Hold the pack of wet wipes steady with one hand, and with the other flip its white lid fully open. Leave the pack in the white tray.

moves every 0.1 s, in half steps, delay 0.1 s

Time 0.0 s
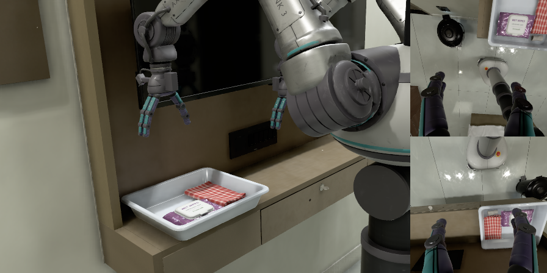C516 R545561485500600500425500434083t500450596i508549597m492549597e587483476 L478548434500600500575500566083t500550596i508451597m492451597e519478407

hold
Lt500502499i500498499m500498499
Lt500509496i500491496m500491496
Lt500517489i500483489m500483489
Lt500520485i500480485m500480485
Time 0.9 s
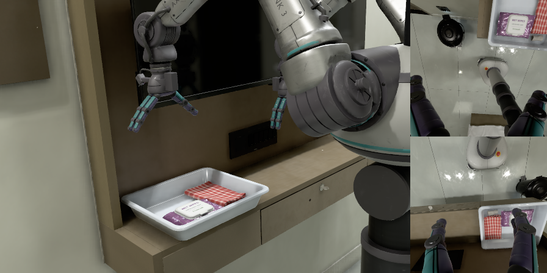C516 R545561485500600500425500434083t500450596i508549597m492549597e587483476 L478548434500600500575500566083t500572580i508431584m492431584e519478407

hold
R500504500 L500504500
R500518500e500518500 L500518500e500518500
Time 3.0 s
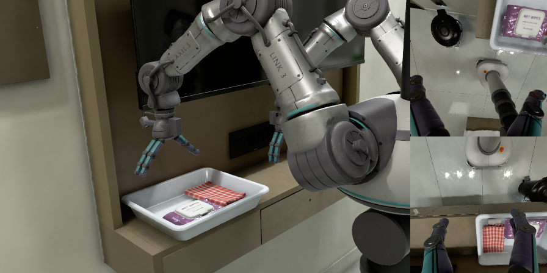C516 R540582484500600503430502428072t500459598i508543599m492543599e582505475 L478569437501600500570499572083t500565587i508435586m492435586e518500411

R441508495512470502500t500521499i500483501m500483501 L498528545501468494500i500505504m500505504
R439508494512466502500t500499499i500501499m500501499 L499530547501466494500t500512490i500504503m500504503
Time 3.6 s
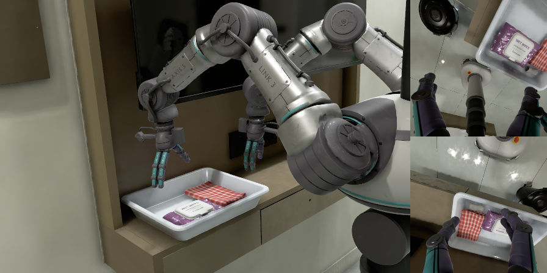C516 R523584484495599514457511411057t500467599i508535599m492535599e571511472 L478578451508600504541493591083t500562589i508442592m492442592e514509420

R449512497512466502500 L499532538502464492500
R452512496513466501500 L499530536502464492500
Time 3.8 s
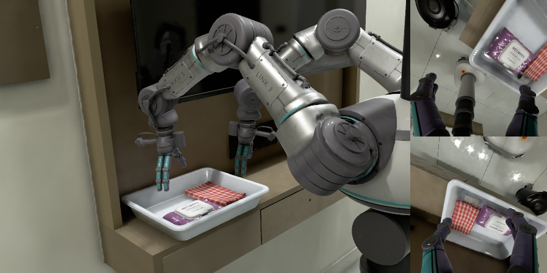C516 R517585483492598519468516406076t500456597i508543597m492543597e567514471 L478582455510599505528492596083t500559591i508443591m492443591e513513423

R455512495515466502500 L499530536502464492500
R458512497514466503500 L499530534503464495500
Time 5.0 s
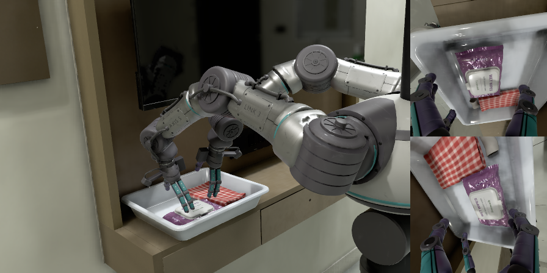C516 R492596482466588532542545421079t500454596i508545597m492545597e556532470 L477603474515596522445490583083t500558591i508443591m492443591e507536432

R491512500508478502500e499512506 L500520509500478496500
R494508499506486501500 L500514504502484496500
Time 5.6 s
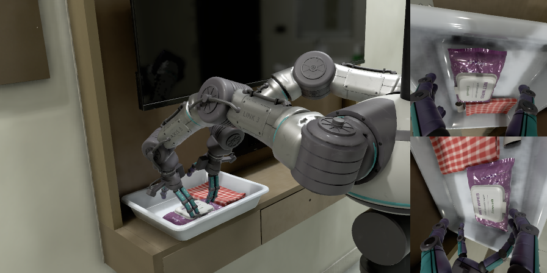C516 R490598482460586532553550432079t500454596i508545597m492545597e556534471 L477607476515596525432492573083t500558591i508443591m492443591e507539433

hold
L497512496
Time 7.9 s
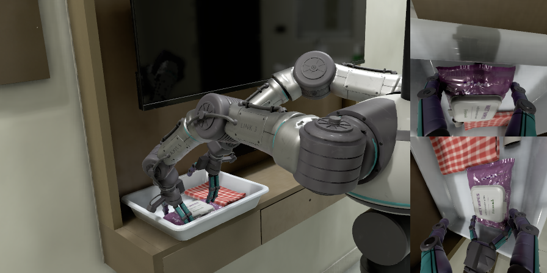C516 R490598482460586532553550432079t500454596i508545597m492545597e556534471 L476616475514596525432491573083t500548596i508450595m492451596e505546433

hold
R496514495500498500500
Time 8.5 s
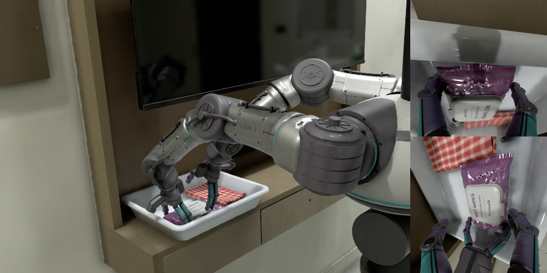C516 R489604481460587531554549432079t500454596i508545597m492545597e554540471 L476616475515596525432491573083t500549596i508450595m492451596e504546432

R495530504e500532504
R492518510e499526502
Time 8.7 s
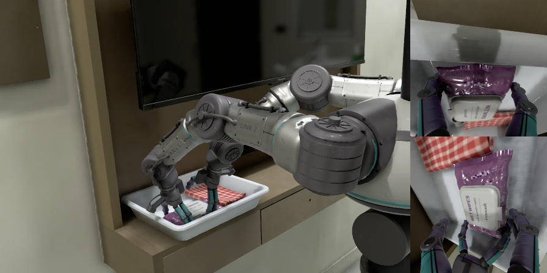C516 R489607481460586531554549432079t500454596i508545597m492545597e554542471 L476616475515596525432491573083t500549595i508450595m492451596e504546432

R489508512e496526500
R487502516
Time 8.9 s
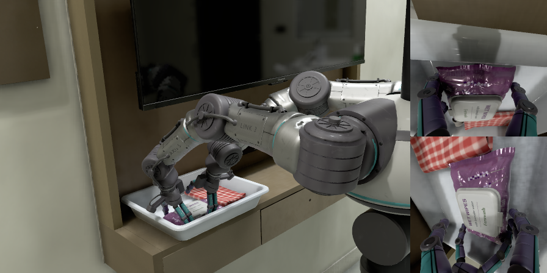C516 R488609482460587531554549432080t500454596i508545597m492545597e554545471 L476616475515596525432491573083t500549595i508450596m492451596e504546432

R486500517
R488498514i500494502m500494502
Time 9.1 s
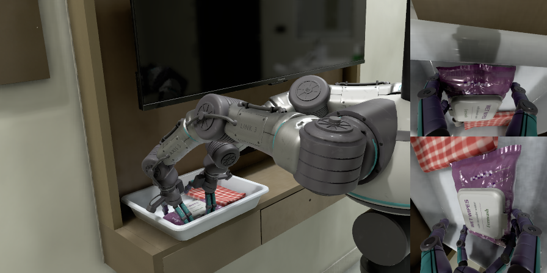C516 R487609483461587530555549432083t500454596i508551595m492551594e554549471 L476616475515596525432491573083t500549595i508451596m492451596e504546432

R491494511i500491503m500490503 L503506499i500534504m500533503
R492490510i500488504m500487504
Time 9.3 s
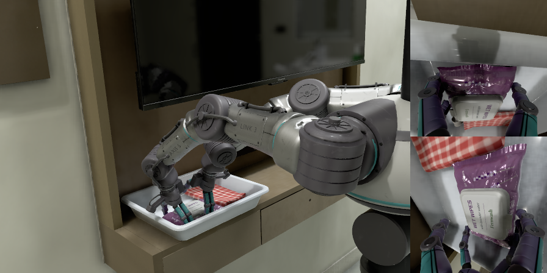C516 R486609484461587530555548432083t500454596i508553593m492554593e554549471 L476616475515596525431491572083t500550595i508452596m492452596e504546432

R493488508i500486505m500485505
R494482506i500483506m500483506 Lt500449497i500532504m500531503
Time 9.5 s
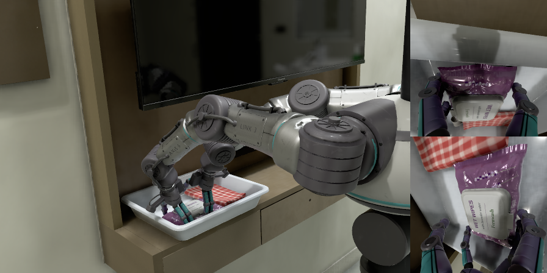C516 R486609485461587530555548432083t500454596i508554593m492554593e553550471 L476616475515596525431491572083t500550595i508452596m492453597e504546432

R494478506503500504500i500481506m500481506
R497474505506498506500i500479506m500479506
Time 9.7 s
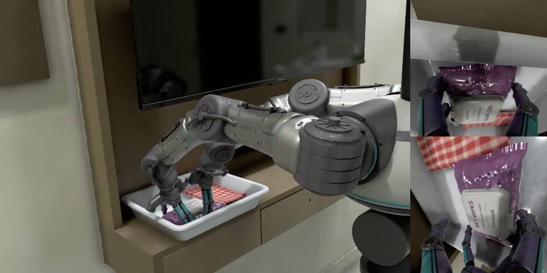C516 R485608485461587530555548432083t500454596i508554593m492554593e553549471 L475616475515596525431492572083t500551595i508452596m492453597e504546432

R497472505509498509500i500481505m500480505
R495470504510496510500i500492502m500491502
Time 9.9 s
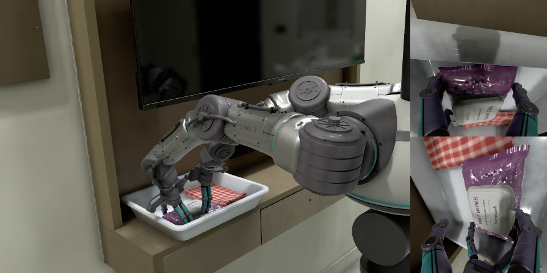C516 R485605485459586531555551433079t500454596i508544597m492545597e554546471 L476616475515596525431492572083t500550595i508452596m492453597e504546432

R492466507514494512500i500505499m500505499
R489466512513492514500i500509498m500510498 Lt500448496i500531504
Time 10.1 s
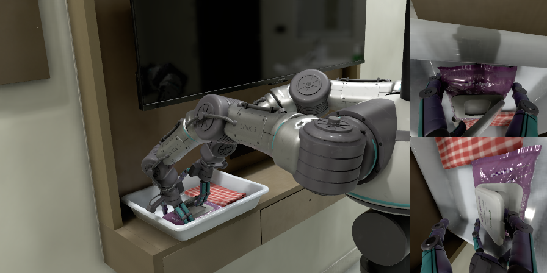C516 R484602486455583534553555436069t500454596i508535599m492535599e554543471 L476616475515596525432492572083t500550595i508452596m492453597e504546432

R484466516513492514500i500509498
R480470523513494514500
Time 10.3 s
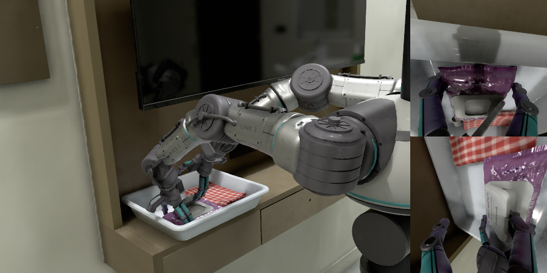C516 R483597488449577537552562441076t500454596i508541598m492541598e555539471 L476616475515596525432492573083t500550595i508452596m492452596e504546432

R477476526515494515500
R475484529515492515500
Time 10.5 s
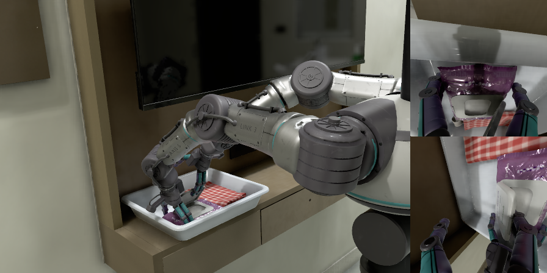C516 R481594490445574539550567445078t500454596i508544597m492544597e555539471 L476616475515596525432492573083t500550595i508452596m492452596e504546432

R474492531512492516500
R474502531512492516500
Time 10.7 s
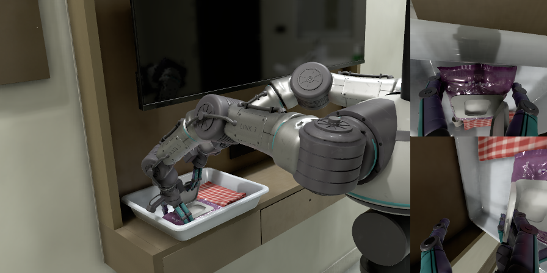C516 R478592493440568541548572450079t500454596i508545597m492544597e554540471 L476616475515596525432492573083t500550595i508452596m492452596e504546432

R476510528512494516500
R480518523512494516500e498550499 Lt500447495i500530504m500530503e498504499
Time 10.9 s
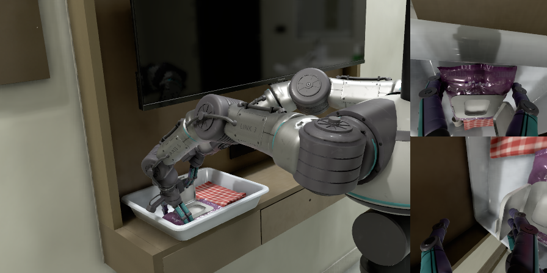C516 R474593497434561543544578456079t500454596i508545597m492544597e554546470 L476616475515596525432492573083t500550595i508452596m492452596e504546432

R485522519512494516500e501552503
R491524516512494516500e504544502
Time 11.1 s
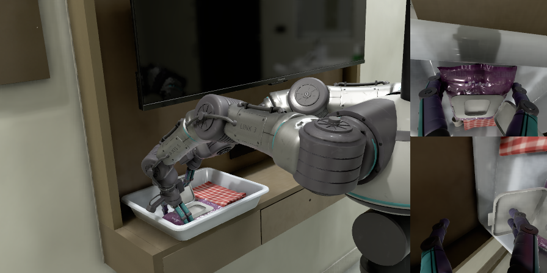C516 R473594499430557544541582459079t500454596i508545597m492544597e554549471 L476616475515596525432492573083t500550595i508452596m492452596e504546432

R495524509510492515500e504536502
R497520505507494513500
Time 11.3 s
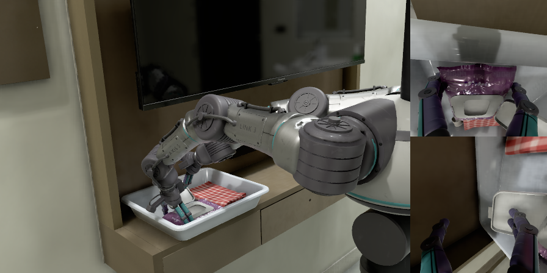C516 R472597501425549544536586465079t500454596i508545597m492544597e554556471 L476616475515596525432492573083t500549595i508451596m492452596e504546432

R498518504505496507500
R498514504504498505500
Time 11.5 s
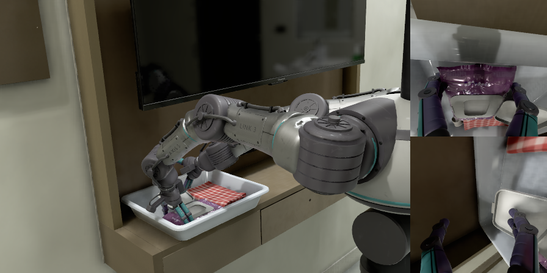C516 R471600501422545544533589468079t500454596i508545597m492544597e554559471 L476616475515596525432491573083t500549595i508451596m492452596e504546432

R497510501
R497508501
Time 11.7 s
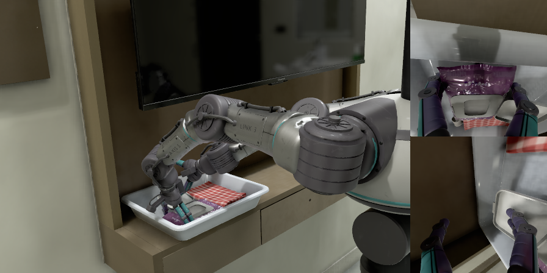C516 R471600501421544544532589469077t500454596i508541598m492544597e554560470 L476616475515596525432491573083t500549595i508451596m492452596e504546432

Ri500508498
Ri500510497m500503499
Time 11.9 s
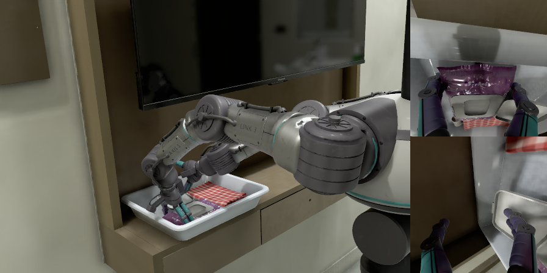C516 R471601501421544544532589469075t500454596i508538598m492542597e554561470 L476616475515596525432492573083t500549595i508451596m492452596e504546432

Ri500511497m500504499
R499504502500500500500i500513497m500505499 Lt500457500i500522504m500522504
R499498502i500514496 Lt500486504i500507503m500507503
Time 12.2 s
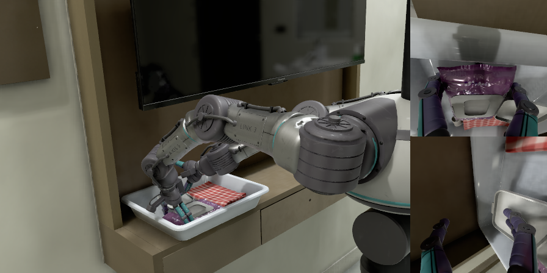C516 R471601501421544543532589469075t500454596i508538598m492542597e554561470 L476616475515596525432492572083t500549595i508451596m492452596e504546432

R502492501498500499500i500515496m500506499 L503504499t500501500i500500501m500500501
R504480497497500496500i500515495 Li500500501m500500501
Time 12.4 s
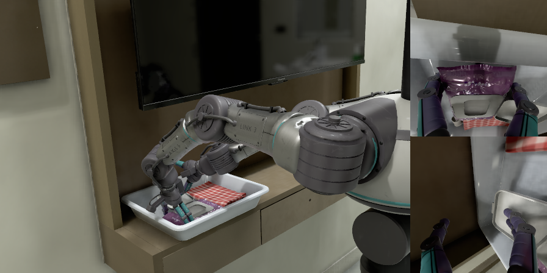C516 R471600501421544543533589468077t500454596i508540598m492544597e554559471 L476616475515596525432492573083t500550595i508450595m492451596e504546432

R507468495496500495500i500513495m500501500 Li500500501m500500501
R513464493494500494500i500501499m500498500 L501502498t500499501i500501501m500499500
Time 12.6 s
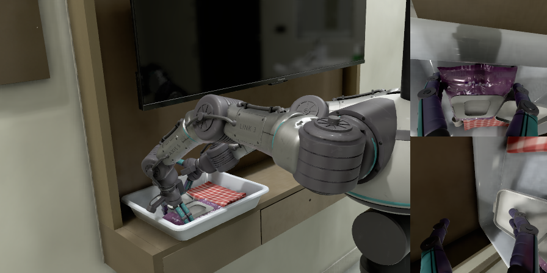C516 R471599501422546543534588467082t500454596i508549596m492547597e554557472 L476617475515596525432492573083t500553594i508448595m492450596e504546432

R516464493494500494500i500494502 L501498498t500501501i500499500m500498499
R520464493494500494500i500492503 L499484497t500504498i500496497m500495496
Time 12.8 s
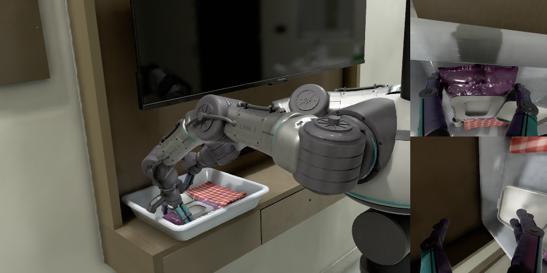C516 R473594500423549541536586465083t500454596i508552594m492546597e556548475 L476617475515596525432492573083t500554594i508447595m492448596e504546432

R523468492494500494500 L499468497t500506496i500493494m500492494
R526470489494500494500 L499454493t500504497i500494496m500494496
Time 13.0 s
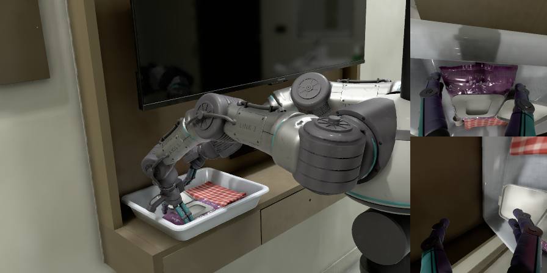C516 R475591500424551541537585463081t500454596i508548596m492545597e557544476 L476615475515596525432492573083t500555594i508446595m492447595e504545432

R530472491494500494500 L500444488i500497498m500497499
R533476491494500494500 L500444484t500499500i500500501m500500501
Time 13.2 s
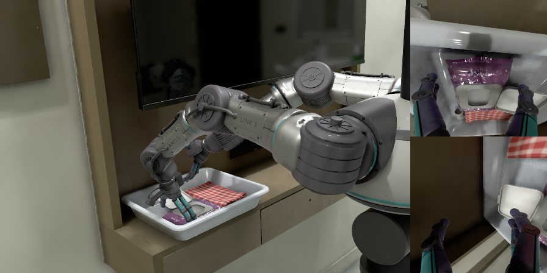C516 R477588499425553540539584461080t500454596i508546596m492545597e559539478 L476611474515596525432492573083t500558591i508442592m492443592e505540432

R536478488494500494500e527460517 L500448479i500502502
R538480489494500494500e531464519 L501454473i500502501
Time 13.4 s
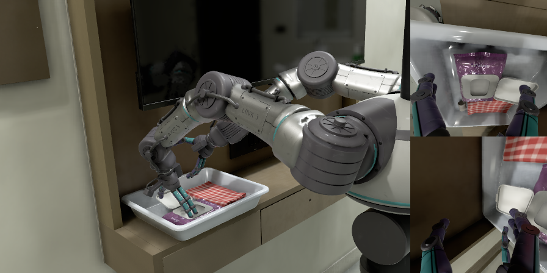C516 R481585498426556538541582459080t500454596i508545597m492545597e561534479 L476604472515596525432492573083t500559591i508441591m492442592e506534431

R538482489494500494500 L503462470m500501500
R530488491 L504472472
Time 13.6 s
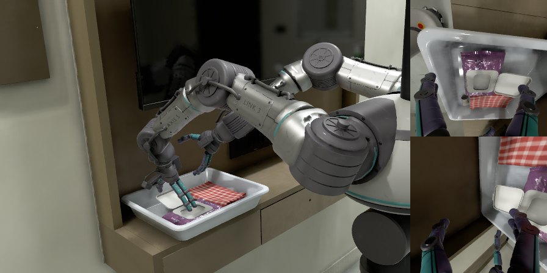C516 R486583496428559537543579457080t500454596i508545597m492545597e566528482 L476598469515596525432492573083t500557591i508443593m492442593e507527429

R519492495496500498500 L504480480
R510496499 L501490489
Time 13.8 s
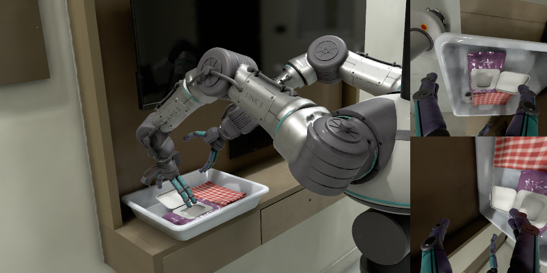C516 R489582495428560536544579456080t500454596i508545597m492545597e567527482 L476596466515596525432492573083t500557591i508443592m492443593e508525428

L500496496
hold
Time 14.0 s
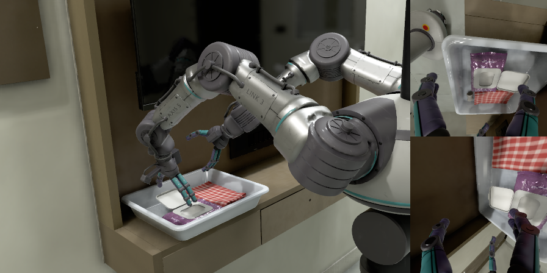C516 R490581495429561535544578455080t500454596i508545597m492545597e568526483 L476595465515596525432492573083t500557591i508443592m492443592e508523428

hold
hold
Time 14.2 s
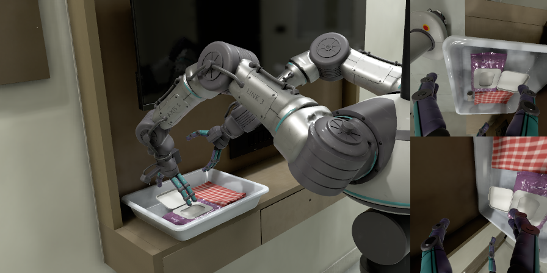C516 R490581495429561535544578455080t500454596i508545597m492545597e568526483 L476595465515596525432492573083t500557591i508443592m492443592e508523428

hold
hold
